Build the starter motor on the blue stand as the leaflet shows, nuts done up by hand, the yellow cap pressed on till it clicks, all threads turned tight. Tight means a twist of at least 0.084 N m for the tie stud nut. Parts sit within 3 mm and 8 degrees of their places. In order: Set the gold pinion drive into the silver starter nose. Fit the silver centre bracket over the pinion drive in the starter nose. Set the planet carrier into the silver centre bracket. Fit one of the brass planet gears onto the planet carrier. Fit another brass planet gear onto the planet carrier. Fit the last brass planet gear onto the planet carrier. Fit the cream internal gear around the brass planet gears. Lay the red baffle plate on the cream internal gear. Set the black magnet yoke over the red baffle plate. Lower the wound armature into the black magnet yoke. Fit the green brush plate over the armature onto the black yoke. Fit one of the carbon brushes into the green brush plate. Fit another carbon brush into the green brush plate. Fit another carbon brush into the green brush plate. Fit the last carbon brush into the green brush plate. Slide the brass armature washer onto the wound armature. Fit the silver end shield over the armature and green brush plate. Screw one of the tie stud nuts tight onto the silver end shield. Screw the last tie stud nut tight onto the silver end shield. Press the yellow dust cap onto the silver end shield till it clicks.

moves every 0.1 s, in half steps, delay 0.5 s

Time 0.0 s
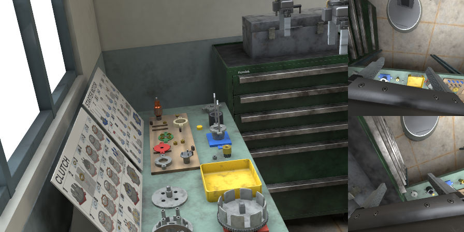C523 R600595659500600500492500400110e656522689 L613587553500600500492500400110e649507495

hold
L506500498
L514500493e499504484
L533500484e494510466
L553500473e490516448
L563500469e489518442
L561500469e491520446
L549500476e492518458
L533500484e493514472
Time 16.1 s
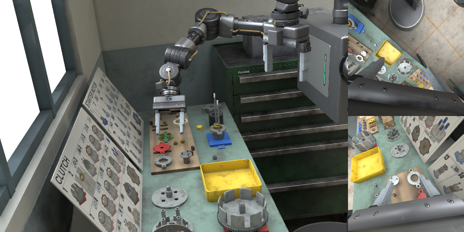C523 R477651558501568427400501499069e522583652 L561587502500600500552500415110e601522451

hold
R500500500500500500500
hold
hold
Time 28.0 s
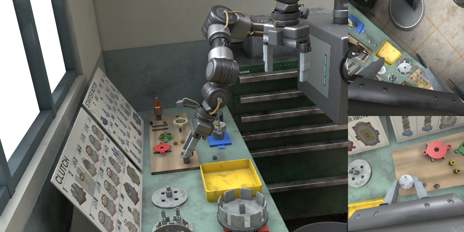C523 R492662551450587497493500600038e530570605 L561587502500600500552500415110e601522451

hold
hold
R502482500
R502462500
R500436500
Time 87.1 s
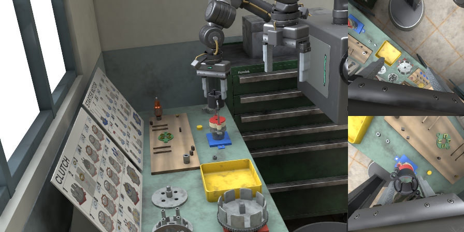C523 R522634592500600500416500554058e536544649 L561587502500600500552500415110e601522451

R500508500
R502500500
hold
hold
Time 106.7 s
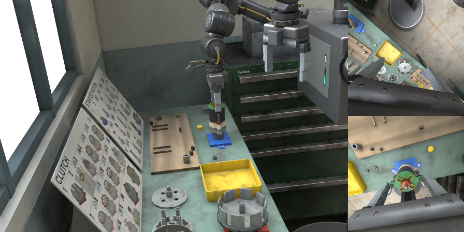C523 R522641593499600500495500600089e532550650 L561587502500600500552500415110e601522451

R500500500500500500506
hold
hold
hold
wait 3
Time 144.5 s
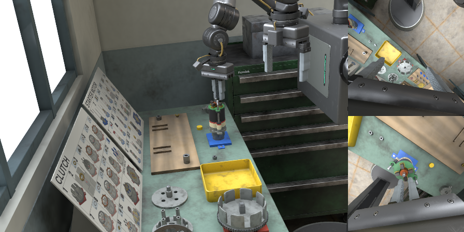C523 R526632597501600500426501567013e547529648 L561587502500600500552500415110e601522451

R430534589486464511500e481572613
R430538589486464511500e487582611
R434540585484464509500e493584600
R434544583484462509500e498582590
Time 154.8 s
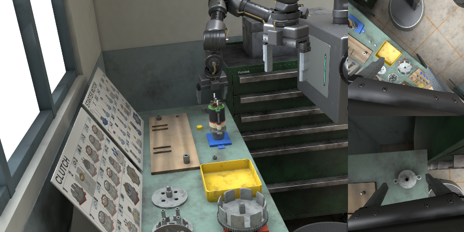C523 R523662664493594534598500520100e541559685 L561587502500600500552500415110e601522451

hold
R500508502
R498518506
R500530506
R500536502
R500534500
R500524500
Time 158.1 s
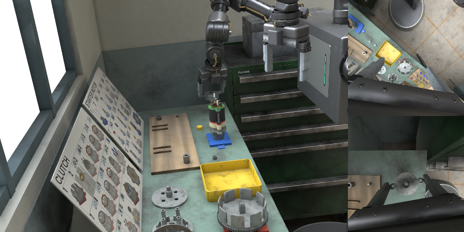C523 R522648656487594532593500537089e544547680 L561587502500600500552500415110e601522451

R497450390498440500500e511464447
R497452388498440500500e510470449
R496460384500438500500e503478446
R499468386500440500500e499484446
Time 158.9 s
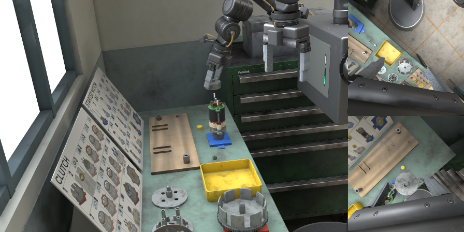C523 R521625614468594512535500594089e548530657 L561587502500600500552500415110e601522451

R500514492498490500500
R500506500
hold
hold
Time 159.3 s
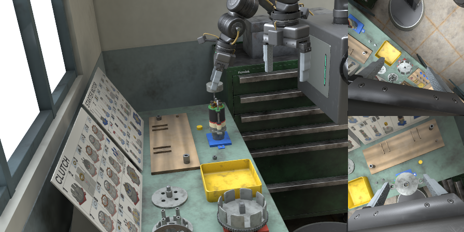C523 R521623594466594501501500600089e546530648 L561587502500600500552500415110e601522451

hold
hold
hold
R500520502
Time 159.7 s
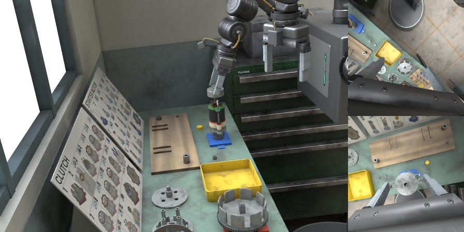C523 R521625592466594498495501600089e545531648 L561587502500600500552500415110e601522451

R500538502502498502500
R500540500
R500526500
R500518500
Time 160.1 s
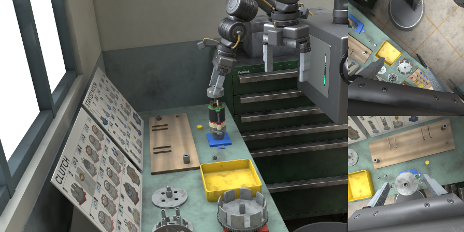C523 R521625592466594498495501600089e545531648 L561587502500600500552500415110e601522451

R502518502
R502518500
R500516500
hold
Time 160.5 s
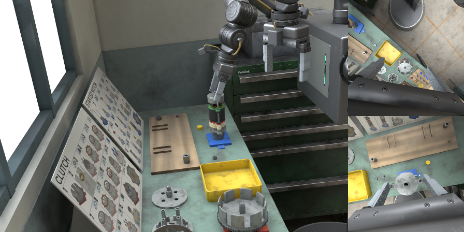C523 R521632592465594498494499600089e541535646 L561587502500600500552500415110e601522451

hold
hold
hold
R500500500
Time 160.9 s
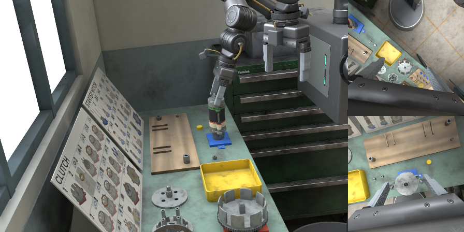C523 R521635593465594498494500600089e540537645 L561587502500600500552500415110e601522451

hold
hold
R500500500500500500510
R500500500500500500506
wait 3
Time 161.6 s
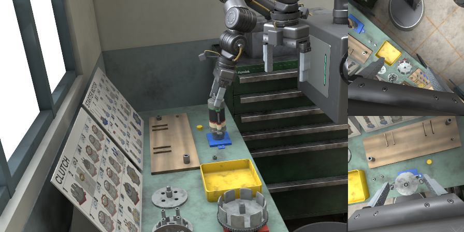C523 R521635593465594498494500600089e539538645 L561587502500600500552500415110e601522451

hold
hold
hold
R502484500
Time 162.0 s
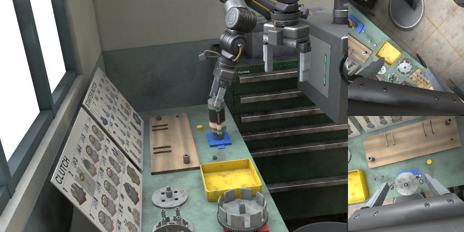C523 R521636593465594498494500600095e539538645 L561587502500600500552500415110e601522451

R500466498
R497446488500496498500
R495444474500488496500e526470505
R491466446500472492500e509488486
R486502421501458486460e486514463
R481538407505448482460
R481562407507442482460
R486580415509438482460
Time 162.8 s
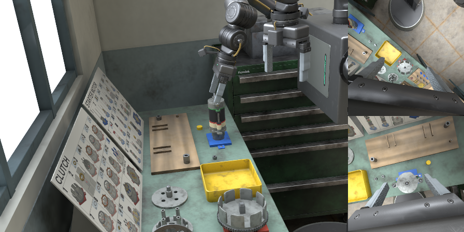C523 R521628591466594498492500600095e543533646 L561587502500600500552500415110e601522451

R488590424509436484460
R491600438511436483473
R492602448513438485500
R496598464514446489500
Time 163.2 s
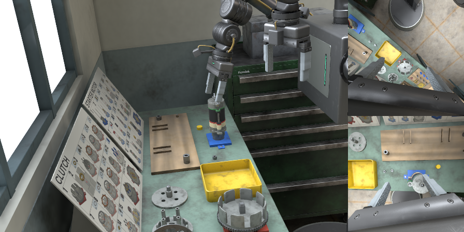C523 R518630576477597492464499593071e538539636 L561587502500600500552500415110e601522451

R497584480512454491500e495550436
R500560492508466496500
R500538500504478498500
R502518502
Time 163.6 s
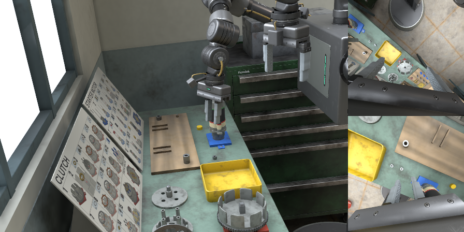C523 R516648562493600493428500569023e532553620 L561587502500600500552500415110e601522451

hold
R500500500500500500500
hold
hold
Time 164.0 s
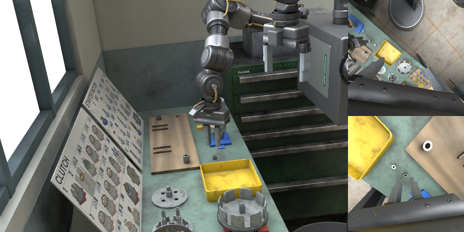C523 R516663558500600499411500546023e531561610 L561587502500600500552500415110e601522451

hold
hold
R500510500
R502520498
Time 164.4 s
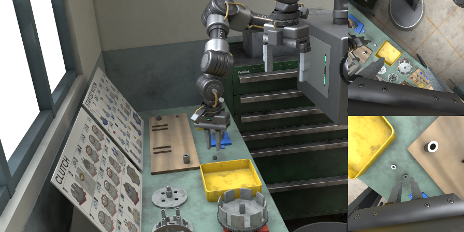C523 R516665558500600500410500544023e531562610 L561587502500600500552500415110e601522451

R502534498e490532494
R500540500e486542499
R500538500e486542501
R498526500500502500500
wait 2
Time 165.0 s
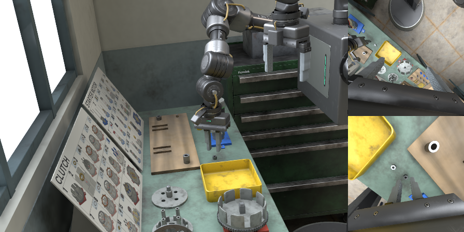C523 R516667558500600500410500544023e530564609 L561587502500600500552500415110e601522451

hold
R500500500500500500477
hold
hold
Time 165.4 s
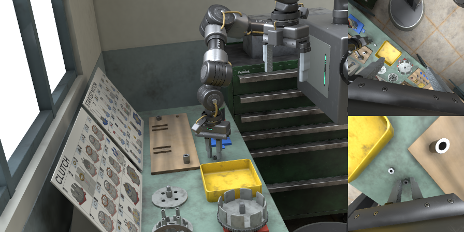C523 R515674558500600500410500544023e528570609 L561587502500600500552500415110e601522451

hold
hold
hold
hold
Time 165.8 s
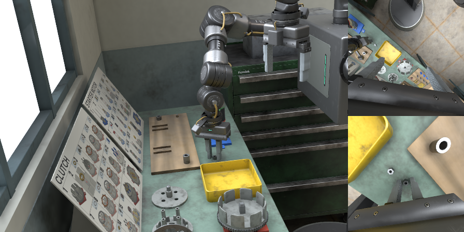C523 R516674558500600500410500544013e528570609 L561587502500600500552500415110e601522451

hold
R500484500500498500500
R502466502500494500500
R502438504500478500500
R504420510500458500500
R505408518500438500500
R509408526500426500500
R510410532500420500500
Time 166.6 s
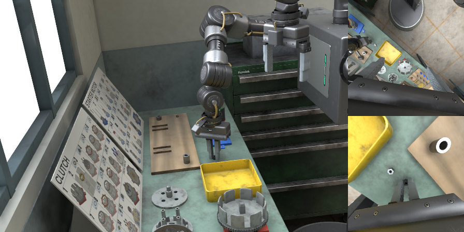C523 R515672557500600500410500544012e529568609 L561587502500600500552500415110e601522451

R512412537500418500500
R514414545502418498500
R514418551502420498500e546422544
R517424555500420500500
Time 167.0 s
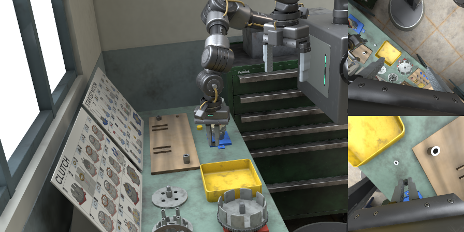C523 R516657560500600500401500514012e533554614 L561587502500600500552500415110e601522451

R519430559500420500500
R519444559500430500500
R515458553502440498500
R510480540502458498500
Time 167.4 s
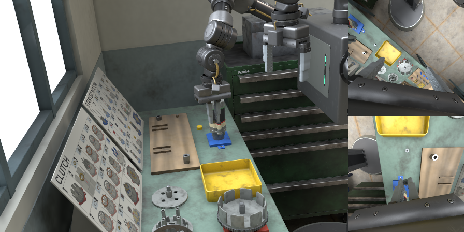C523 R519639568500600500409500459012e541538622 L561587502500600500552500415110e601522451

R505498522500474498500
R502506508500488500500
hold
hold
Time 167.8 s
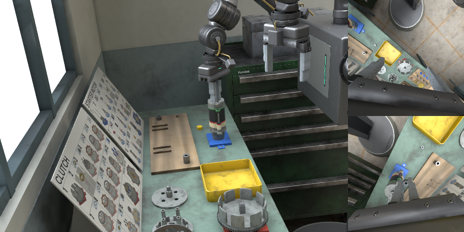C523 R522627579499600500440499420012e549527633 L561587502500600500552500415110e601522451

R502500502500500500500
hold
R500500500
hold
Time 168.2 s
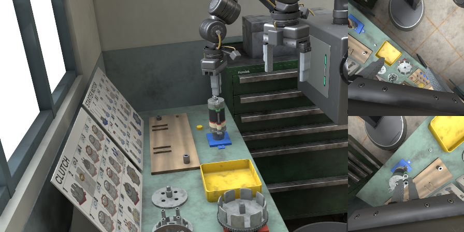C523 R523626583500600500455500411012e550526635 L561587502500600500552500415110e601522451

hold
hold
R500510500
R500522500
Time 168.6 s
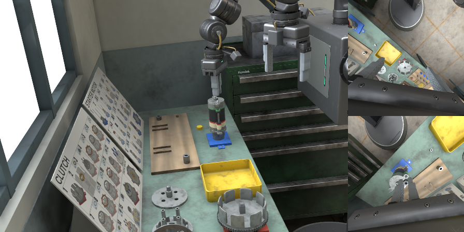C523 R523626583500600500455500411012e550526635 L561587502500600500552500415110e601522451

R500524502
R498518500
R500510500500492500500
R500506500500484500500
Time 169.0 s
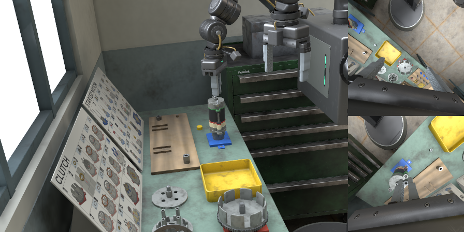C523 R523626583500600500455500411012e549526635 L561587502500600500552500415110e601522451

R500504500500472502500
R500504500500464502500
R500504500500460500500
R500506500500462500500e506494492
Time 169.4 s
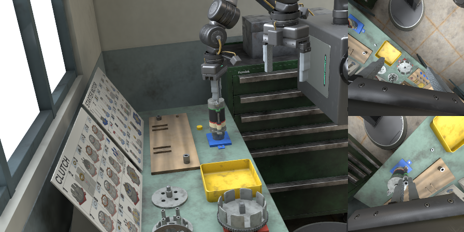C523 R523630583500600500456500410012e547528635 L561587502500600500552500415110e601522451

R500504500500476500500
R500502500500490500500
hold
hold
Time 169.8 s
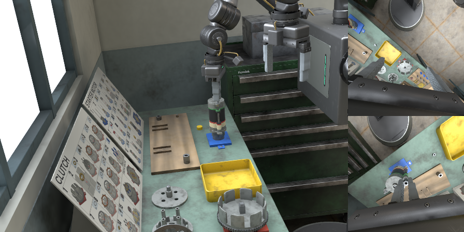C523 R523631583500600500477500403012e548528634 L561587502500600500552500415110e601522451

hold
R500502500
R500506500
R500508500
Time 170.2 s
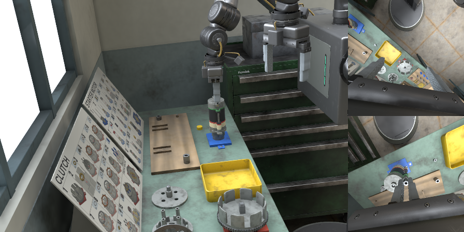C523 R523631583500600500488500401012e548527633 L561587502500600500552500415110e601522451

R500506500500508500500
R500502500500548500500
R500502500500594500500
R500502500500620500500
R500502498500628500500e485516511
R498502498500628500500
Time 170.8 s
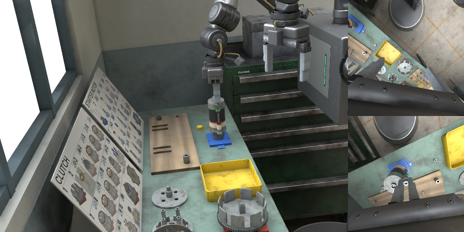C523 R523632583500600500487500401012e548528633 L561587502500600500552500415110e601522451

R498504498500628500500
R498504498500630500500e485518511
R498504498500630500500
R498504500500628500500
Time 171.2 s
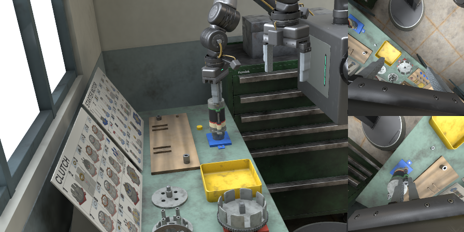C523 R523632583500600500432500427012e545531635 L561587502500600500552500415110e601522451

R498504500500628500500
R498504500500630500500e486516511
R498504500500628500500
R498504500500630500500
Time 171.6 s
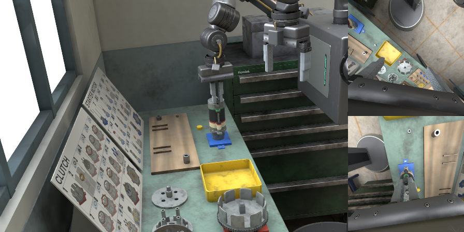C523 R523632583500600501400500505012e542534637 L561587502500600500552500415110e601522451

R498504500500628500500
R498504500500630500500e488518507
R498504500500630500500
R498504500500630500500
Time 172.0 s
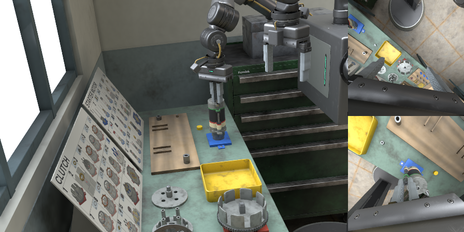C523 R523633583500600500439500579012e539537639 L561587502500600500552500415110e601522451

R498504500500630500500e488518507
R498504500500628500500
R498504500500628500500
R498504500500628500500e488518505
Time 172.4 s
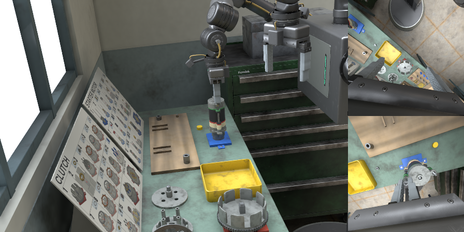C523 R523633583500600500522500598012e537541641 L561587502500600500552500415110e601522451

R500504500500630500500
R500504500500630500500e502498498
R500504500500630500500
R500504500500628500500e498502498
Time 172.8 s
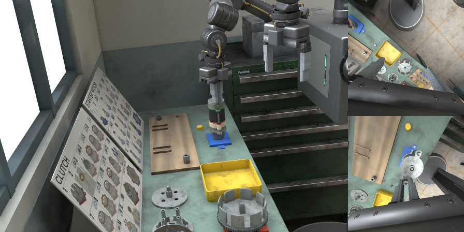C523 R523633583500600500589500546012e535544642 L561587502500600500552500415110e601522451

R500504500500620500500
R500504500500580500500
hold
hold
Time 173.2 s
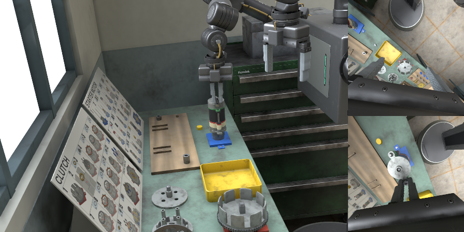C523 R523633583500600500592500461012e534545642 L561587502500600500552500415110e601522451

hold
R500504500500500500510
R500504500500500500507
hold
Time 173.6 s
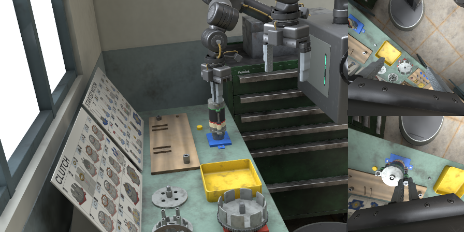C523 R523633583499600500548501412012e533547642 L561587502500600500552500415110e601522451

hold
R500500500500492500500
R500498500500452500500
R500498500500406500500e510486500
R500500500500380500500
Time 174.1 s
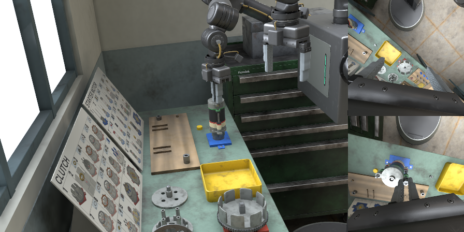C523 R523633583499600500547501412019e533547642 L561587502500600500552500415110e601522451

R500500500500372500500
R500498500500372500500e512480495
R500498500500370500500
R500498500500372500500
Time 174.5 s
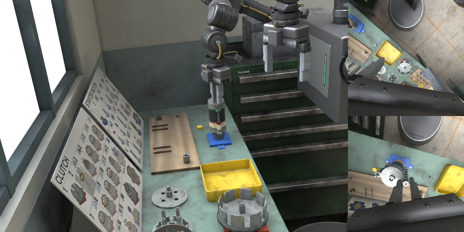C523 R523633583499600500563501423019e534546642 L561587502500600500552500415110e601522451

R502500500500372500500e512482493
R500500500500372500500
R500498500500372500500
R500500500500372500500e512482493
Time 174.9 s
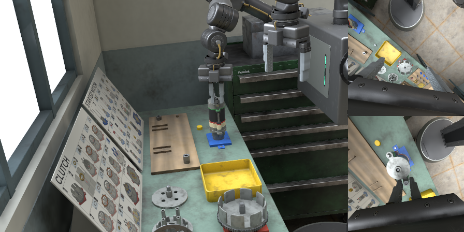C523 R523633583500600500600500498019e536542641 L561587502500600500552500415110e601522451

R500500502500372502500
R500500500500370500500
R500498500500370500500e514482491
R500498500500370500500
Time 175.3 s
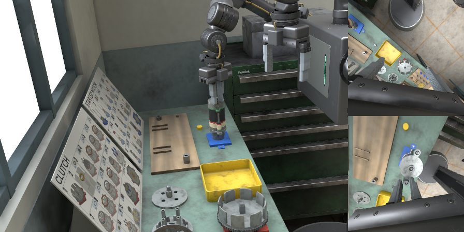C523 R523633583500600500566500575019e538539640 L561587502500600500552500415110e601522451

R500500500500372500500e517480489
R500500500498374500500
R500498500498372500500
R500498500500372500500e515480489
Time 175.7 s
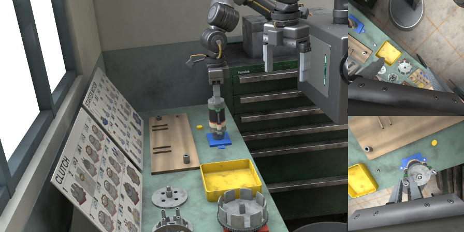C523 R523633583500600500484500599019e540536638 L561587502500600500552500415110e601522451

R500498500500372500500
R500500500500372500500
R500500500500372500500e517482487
R500500500500370500500e512488491
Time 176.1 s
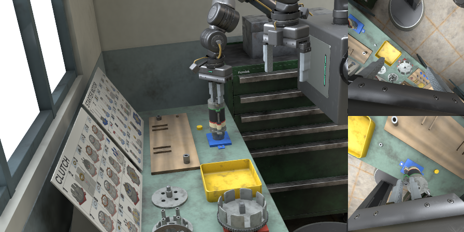C523 R523633583500600500414500552019e543533637 L561587502500600500552500415110e601522451

R500498500500380500489e502498500
R500500502500422500500
R500500502500466500500
R498500500
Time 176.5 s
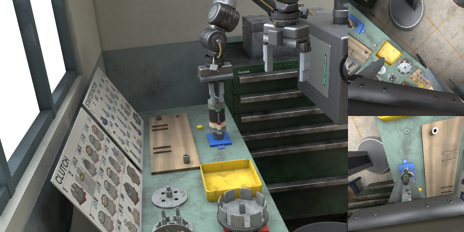C523 R523633583500600500405500468019e546529634 L561587502500600500552500415110e601522451

R498500500500508500500
R498500500500550500495
R498500500500594500500
R498500500500622500500
